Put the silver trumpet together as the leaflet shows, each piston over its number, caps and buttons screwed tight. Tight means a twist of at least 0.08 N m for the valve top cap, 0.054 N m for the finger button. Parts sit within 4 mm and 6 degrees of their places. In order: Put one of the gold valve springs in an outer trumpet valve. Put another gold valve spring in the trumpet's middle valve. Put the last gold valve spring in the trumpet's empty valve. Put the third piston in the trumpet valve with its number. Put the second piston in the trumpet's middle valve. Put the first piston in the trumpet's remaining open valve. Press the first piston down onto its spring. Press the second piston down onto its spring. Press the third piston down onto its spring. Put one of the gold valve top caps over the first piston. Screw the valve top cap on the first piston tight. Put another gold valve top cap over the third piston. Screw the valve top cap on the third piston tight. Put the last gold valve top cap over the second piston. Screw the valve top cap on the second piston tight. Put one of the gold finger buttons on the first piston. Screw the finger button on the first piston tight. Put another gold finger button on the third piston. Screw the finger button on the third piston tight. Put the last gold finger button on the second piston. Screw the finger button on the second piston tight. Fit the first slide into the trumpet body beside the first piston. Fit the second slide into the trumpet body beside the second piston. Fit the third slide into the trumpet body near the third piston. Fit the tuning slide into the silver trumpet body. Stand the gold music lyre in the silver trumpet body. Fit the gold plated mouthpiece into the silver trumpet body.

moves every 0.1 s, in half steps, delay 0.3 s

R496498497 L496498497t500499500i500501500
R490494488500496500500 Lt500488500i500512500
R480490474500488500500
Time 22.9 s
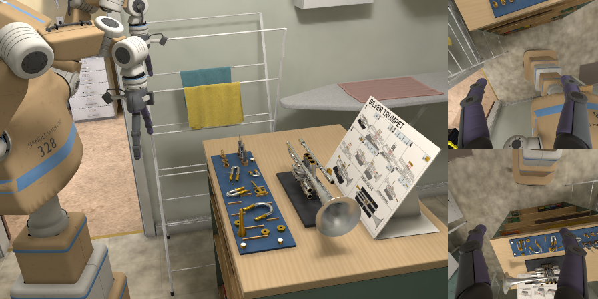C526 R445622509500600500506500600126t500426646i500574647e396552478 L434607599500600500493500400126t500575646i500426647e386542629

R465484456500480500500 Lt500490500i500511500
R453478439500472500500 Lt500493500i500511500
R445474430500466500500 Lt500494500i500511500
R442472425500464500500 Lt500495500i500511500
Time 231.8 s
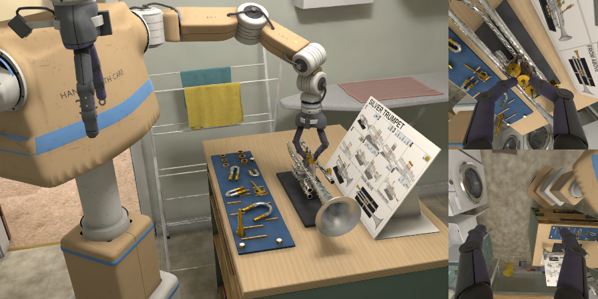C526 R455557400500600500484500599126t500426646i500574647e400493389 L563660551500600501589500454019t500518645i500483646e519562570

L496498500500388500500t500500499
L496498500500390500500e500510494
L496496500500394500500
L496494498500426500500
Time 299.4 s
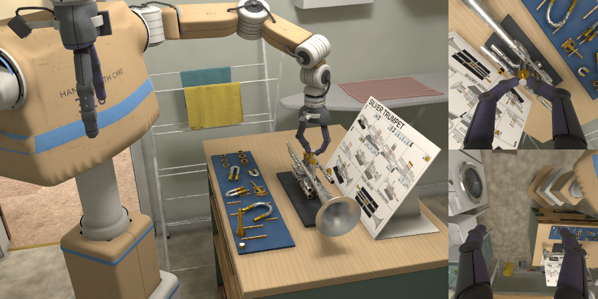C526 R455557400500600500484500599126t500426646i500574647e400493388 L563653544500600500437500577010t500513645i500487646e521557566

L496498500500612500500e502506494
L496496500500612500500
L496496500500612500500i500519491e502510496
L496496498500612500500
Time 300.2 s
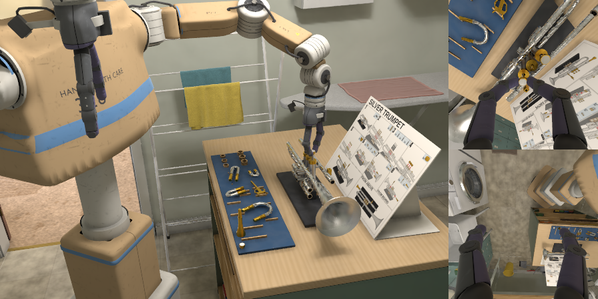C526 R455557400500600500484500599126t500426646i500574647e400493388 L564653544500600500583500555010t500513645i500486646e521556566

L496498500500610500500e502506494
L496496498500610500500e502504494
L496496500500612500500e502506494
L496496500500612500500
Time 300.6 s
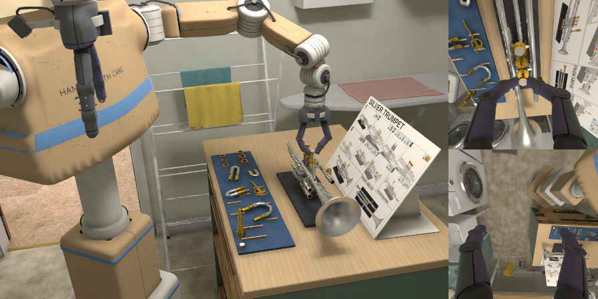C526 R455558400500600500484500599126t500426646i500574647e400493388 L563653544500600500599500486010t500513645i500487646e520556566

L496496500500612500500e502502492
L496496498500612498500
L496496500500612498500e502500496
Re506500502 L496496500500612500500e502506494
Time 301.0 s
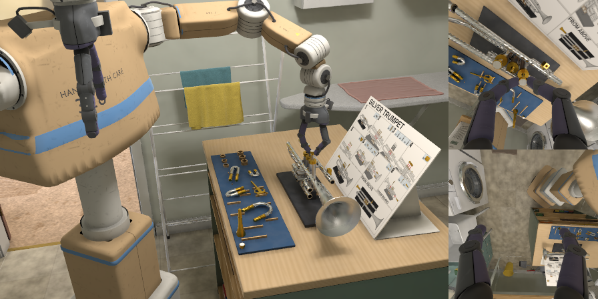C526 R455557400500600500484500599126t500426646i500574647e400493388 L563653544500600500556500417010t500513645i500486646e521556566

L496498500500604500500
L496498500500566500500
Lt500486494i500520491
L498496500500504500500
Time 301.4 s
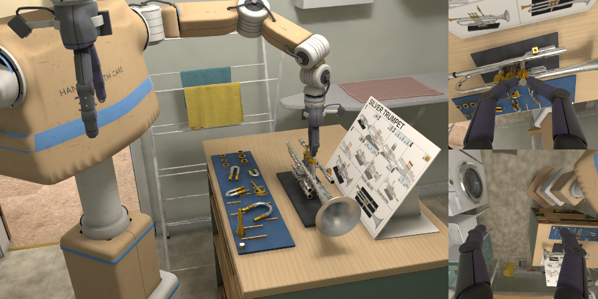C526 R455557400500600500484500599126t500426646i500574647e400493388 L563653544500600500478500402010t500513645i500487646e521556566

hold
L496496500
L496496500500500500500t500489496i500515494
L496494500500504500500t500496498i500505498
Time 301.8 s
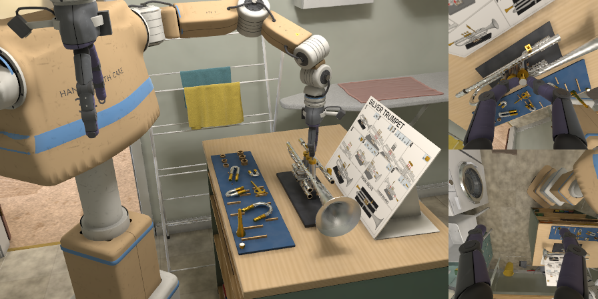C526 R455557400500600500484500599126t500426646i500574647e400493388 L564653544500600500468500405010t500513645i500487646e521555566

L496492500500500500500t500501500i500499500
L496492500500460500500t500503500i500497500
L496492500500414500500
L496494500500392500500
L496496500500390500500t500501500i500499500
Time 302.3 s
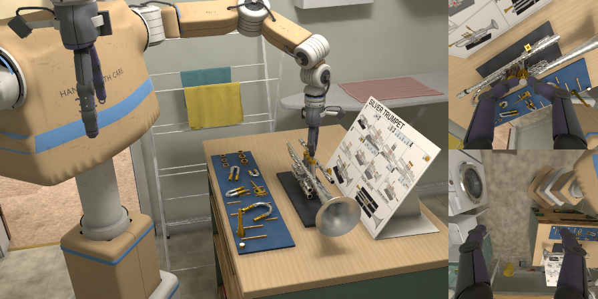C526 R455557400500600500484500599126t500426646i500574647e400493388 L564653544500600500470500405013t500515646i500485646e521555566

L496496500500386500500t500502500i500499500
L496496498500388500500i500499500
L496496498502388500500i500499500
L496498500502388500500
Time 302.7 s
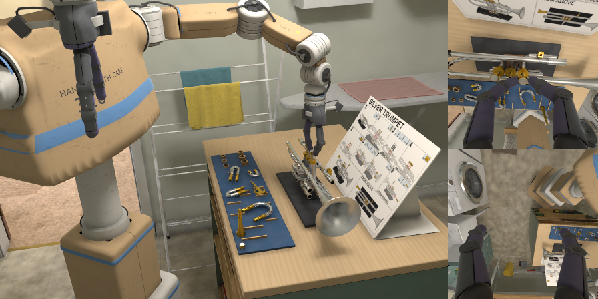C526 R455557400500600500484500599126t500426646i500574647e400493388 L564652544500600500547500412017t500517646i500483646e520559568

L496498498500388500500e498508494
L494496500500390500500
L496494500500390500500e500500494
L496496500500386500500
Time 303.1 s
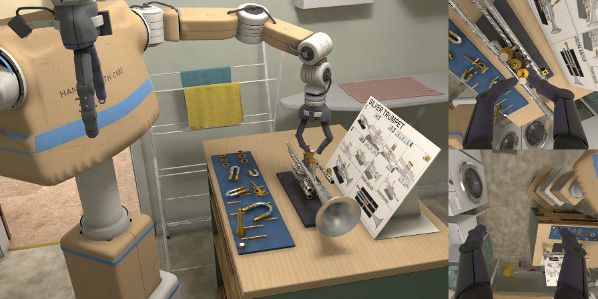C526 R455557400500600500484500599126t500426646i500574647e400493388 L564652544500600500597500476020t500518646i500482646e520562568

L496496498500388500500e502500492
L496498500500390500500e502496492
L496496500500388500500
L496496498500388500500e504502490
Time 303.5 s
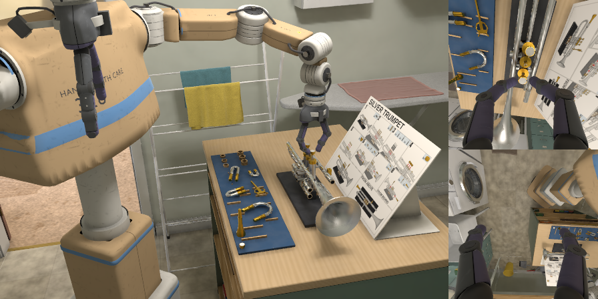C526 R455557400500600500484500599126t500426646i500574647e400493388 L564652544500600500583500556020t500518646i500482646e520562568

L496498500502386500500
L496496500500390500500e500500494
L494496500500390500500e502496494
L496496498500390500500e502494490
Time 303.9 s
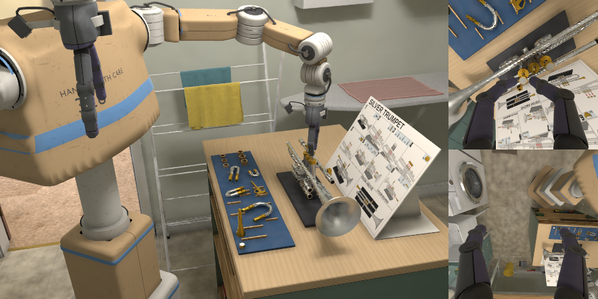C526 R455557400500600500484500599126t500426646i500574647e400493388 L564652544500600500514500599020t500518646i500482646e520562567

L496496498500386500500
L496496500500386500500e500506494
L496498500500386500500e502500492
L496496500500386500500
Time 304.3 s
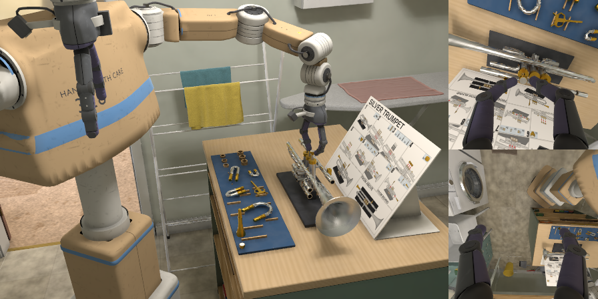C526 R455557400500600500484500599126t500426646i500574647e400493388 L564652544500600500437500578020t500518646i500482646e520562567

L496496498500390500500
L496498500500394500500
L496500500500426500500
L494504500502460500500t500496500i500504500
